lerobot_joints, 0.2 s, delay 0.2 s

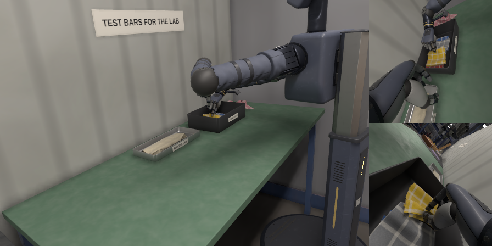R joints 66 0 -63 27 114 -72 -105, 628 57 59, 9 37 -93, -32 89 32, 1, tips 15 30 124, 17 49 125, 6 44 66, -10 41 58, -22 41 52. L joints 68 78 -67 126 83 -57 7, 448 252 203, 0 0 -100, -76 66 0, 20, tips 15 -23 124, 15 -72 126, 7 -43 74, -10 -41 66, -22 -39 60. Torso joints 725. Base. Camera -492 1146 530, 75 -58 -31, -63 -77 -9
{"right_j1.pos": 65.7, "right_j2.pos": 0.4, "right_j3.pos": -63.1, "right_j4.pos": 26.6, "right_j5.pos": 114.4, "right_j6.pos": -71.7, "right_j7.pos": -104.5, "right_grip.pos": 1, "right_thumb_x.pos": 14.7, "right_thumb_y.pos": 30.4, "right_thumb_z.pos": 123.6, "right_index_x.pos": 17.1, "right_index_y.pos": 48.9, "right_index_z.pos": 124.9, "right_middle_x.pos": 6.2, "right_middle_y.pos": 44.2, "right_middle_z.pos": 65.8, "right_ring_x.pos": -9.6, "right_ring_y.pos": 41.3, "right_ring_z.pos": 58.1, "right_little_x.pos": -21.7, "right_little_y.pos": 40.8, "right_little_z.pos": 51.8, "left_j1.pos": 68.1, "left_j2.pos": 78.1, "left_j3.pos": -67.5, "left_j4.pos": 126.0, "left_j5.pos": 83.0, "left_j6.pos": -56.6, "left_j7.pos": 7.1, "left_grip.pos": 21, "left_thumb_x.pos": 14.8, "left_thumb_y.pos": -22.5, "left_thumb_z.pos": 124.5, "left_index_x.pos": 15.1, "left_index_y.pos": -71.8, "left_index_z.pos": 125.6, "left_middle_x.pos": 6.6, "left_middle_y.pos": -43.4, "left_middle_z.pos": 74.2, "left_ring_x.pos": -9.9, "left_ring_y.pos": -40.5, "left_ring_z.pos": 65.9, "left_little_x.pos": -21.6, "left_little_y.pos": -39.3, "left_little_z.pos": 59.6, "t1.pos": 724.7, "forward.pos": 0.0, "left.pos": 0.0, "turn_left.pos": 0.0}

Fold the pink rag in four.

{"right_j1.pos": 66.1, "right_j2.pos": 0.4, "right_j3.pos": -62.8, "right_j4.pos": 25.3, "right_j5.pos": 114.5, "right_j6.pos": -72.5, "right_j7.pos": -105.4, "right_grip.pos": 23, "right_thumb_x.pos": 15.4, "right_thumb_y.pos": 21.5, "right_thumb_z.pos": 124.3, "right_index_x.pos": 15.2, "right_index_y.pos": 72.9, "right_index_z.pos": 125.9, "right_middle_x.pos": 6.2, "right_middle_y.pos": 44.2, "right_middle_z.pos": 71.8, "right_ring_x.pos": -9.6, "right_ring_y.pos": 40.3, "right_ring_z.pos": 65.1, "right_little_x.pos": -20.9, "right_little_y.pos": 39.5, "right_little_z.pos": 57.7, "left_j1.pos": 68.2, "left_j2.pos": 78.1, "left_j3.pos": -67.5, "left_j4.pos": 126.0, "left_j5.pos": 83.0, "left_j6.pos": -56.6, "left_j7.pos": 7.2, "left_grip.pos": 21, "left_thumb_x.pos": 14.4, "left_thumb_y.pos": -21.8, "left_thumb_z.pos": 125.0, "left_index_x.pos": 14.7, "left_index_y.pos": -70.9, "left_index_z.pos": 125.7, "left_middle_x.pos": 6.5, "left_middle_y.pos": -43.4, "left_middle_z.pos": 74.2, "left_ring_x.pos": -10.0, "left_ring_y.pos": -40.2, "left_ring_z.pos": 66.3, "left_little_x.pos": -21.4, "left_little_y.pos": -38.9, "left_little_z.pos": 60.1, "t1.pos": 724.7, "forward.pos": 0.0, "left.pos": 0.0, "turn_left.pos": 0.0}
